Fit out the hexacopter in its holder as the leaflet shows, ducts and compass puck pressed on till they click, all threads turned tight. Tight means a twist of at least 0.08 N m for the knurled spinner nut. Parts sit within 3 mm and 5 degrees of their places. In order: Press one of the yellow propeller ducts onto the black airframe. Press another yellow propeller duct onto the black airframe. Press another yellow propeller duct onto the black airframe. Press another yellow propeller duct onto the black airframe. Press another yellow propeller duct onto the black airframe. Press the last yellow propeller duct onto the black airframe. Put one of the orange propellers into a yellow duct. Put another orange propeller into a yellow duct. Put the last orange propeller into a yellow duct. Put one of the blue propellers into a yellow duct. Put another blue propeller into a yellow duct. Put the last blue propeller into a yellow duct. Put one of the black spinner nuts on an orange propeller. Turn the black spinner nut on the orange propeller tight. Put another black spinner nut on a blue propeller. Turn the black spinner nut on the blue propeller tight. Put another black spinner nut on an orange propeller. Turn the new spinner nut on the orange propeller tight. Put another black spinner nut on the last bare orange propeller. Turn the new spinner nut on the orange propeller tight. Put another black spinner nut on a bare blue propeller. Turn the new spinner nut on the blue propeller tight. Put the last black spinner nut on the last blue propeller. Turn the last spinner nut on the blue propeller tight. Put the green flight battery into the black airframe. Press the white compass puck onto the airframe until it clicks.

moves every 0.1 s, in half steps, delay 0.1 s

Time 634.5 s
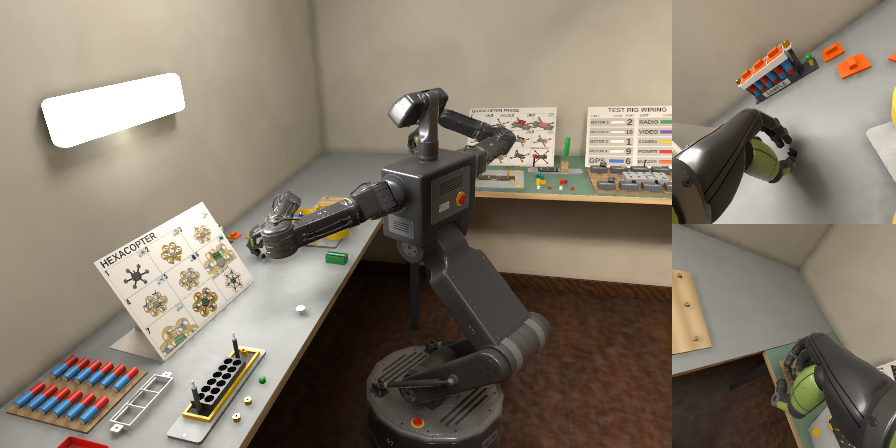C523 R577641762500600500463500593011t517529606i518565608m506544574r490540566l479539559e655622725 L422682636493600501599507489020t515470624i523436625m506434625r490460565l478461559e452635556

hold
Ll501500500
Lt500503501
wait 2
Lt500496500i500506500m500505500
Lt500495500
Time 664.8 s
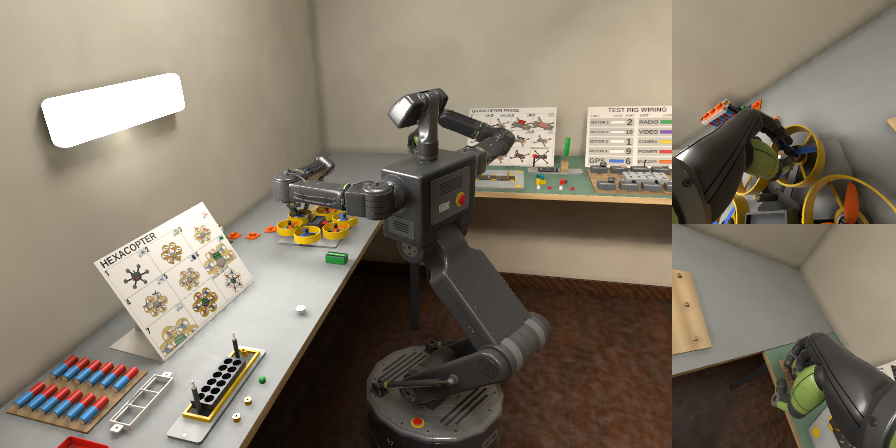C523 R577641762500600500463500593011t517529606i518565608m506544574r490540566l479539559e655623725 L452672703494600501599506490016t515468624i524437625m507438625r490458565l479461558e451622629

Lt500495500i500505500m500505500l500500502
L500498500
L500498500500502500500t500495500i500505500m500505500
L500498500500504500500t501500500i500505500m500505500
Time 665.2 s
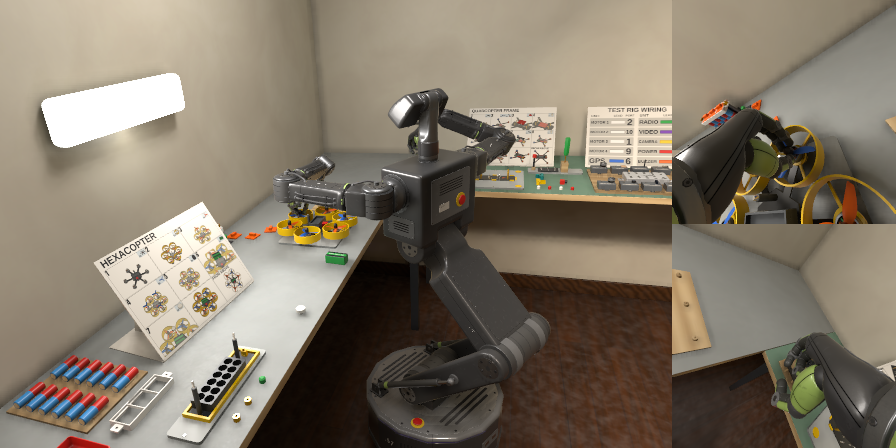C523 R577641762500600500463500593011t517529606i518565608m506544574r490540566l479539559e655623725 L452672704494600501599506490009t514465625i524441625m507442625r490460566l478461560e451622629

L500498498500510500500m500501500
L500500498500544498500t501493498i499502499m500502498l501500499
L500500498500584498500t502486496i498503498m499504497r500500497l501500497e466498422
L499498496502606498500t501485495i499504498m499506497
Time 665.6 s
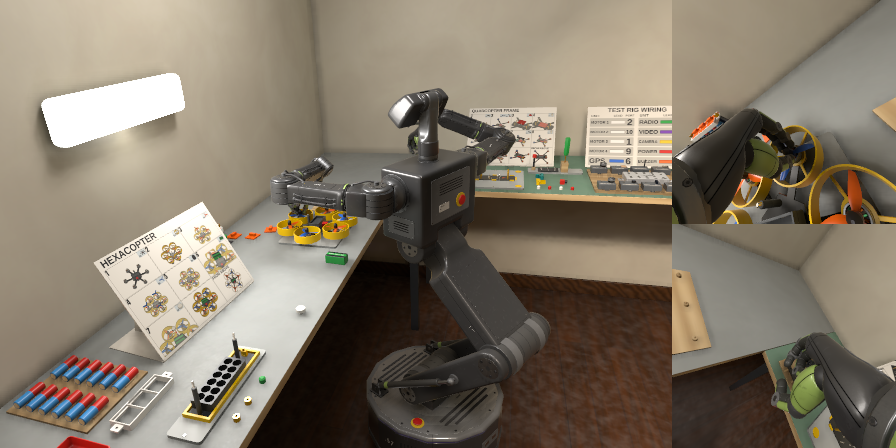C523 R577641762500600500463500593011t517529606i518565608m506544574r490540566l479539559e655623725 L452672704495600502594505466006t515465624i524444625m507443625r490460566l479461559e450622625

L499498494502612500500i499505498r500500497l500500497e471504403
L499498496502602500500t499487495i499507497m500506497r500500497l500500498e482494421
L500498498502588498500t497488496i498508497m500505498l501500498
L500498498502580498500t494491497i498507498m500503499r500500497l501499498
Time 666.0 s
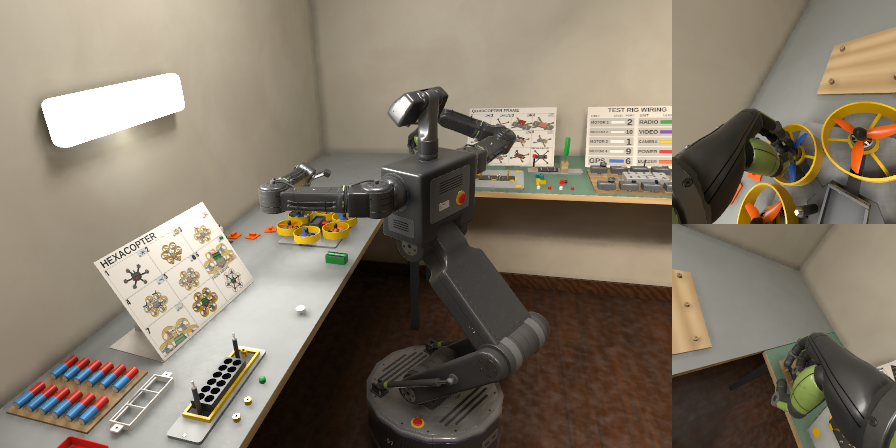C523 R577641762500600500463500593011t517529606i518565608m506544574r490540566l479539559e656622725 L452672703498600505542505410002t520461623i524442625m505445624r491460561l479460556e443621606

L500498498502576500500t491493498m501502499l500499498
L500498498502574500500t490492497r499500497l500500498
L500498498500572500500t491494497i499507497m501501499l500500498
L502498498502550500500r500499498l500499498
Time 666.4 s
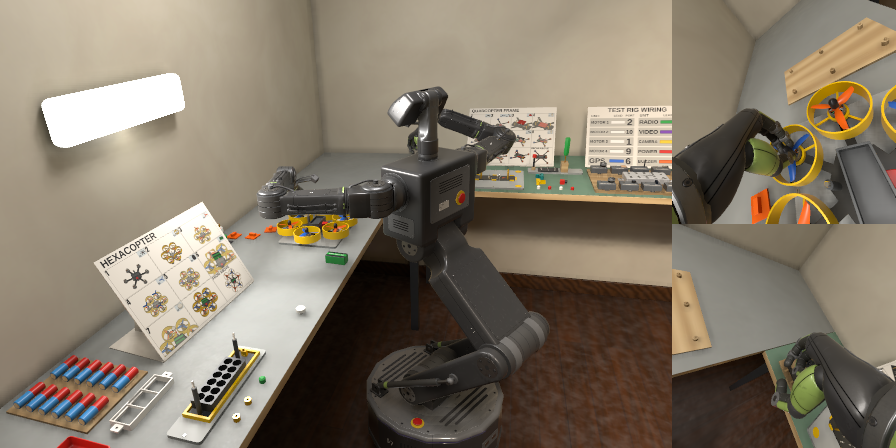C523 R577641762500600500463500593011t517529606i518565608m506544574r490540566l479539559e656622725 L451672704501600506481506402004t519462624i524442626m506445625r490460558l479460553e443625602

L502498498502522500500t492492497m500502499
Lt492489496m500502499l500499499
L500498498500500500500i498507498m500503499r499499499
Lt492489496
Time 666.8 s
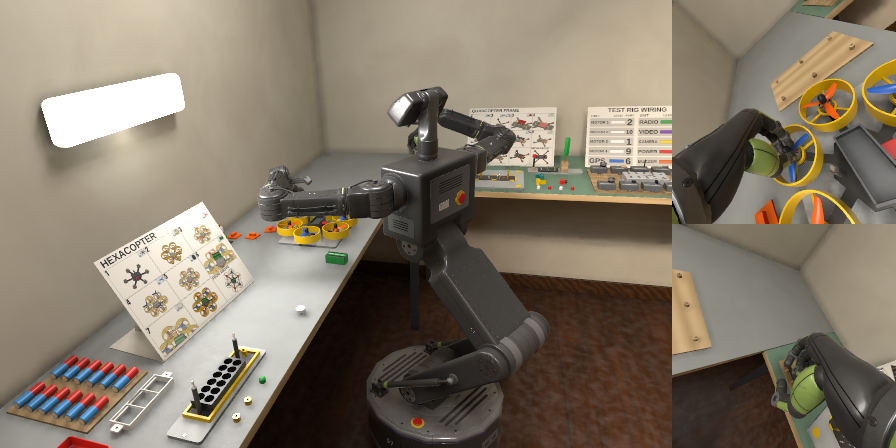C523 R577641762500600500463500593011t517529606i518565608m506544574r490540566l479539559e656622725 L451672704502600506472507404003t518462624i524443625m506445624r490459557l478458551e443626603

Lr500498499
hold
L500498498
Lt492488495
Lt493491497i499506498
L500498498500498500500t497496499i500502499m500501499
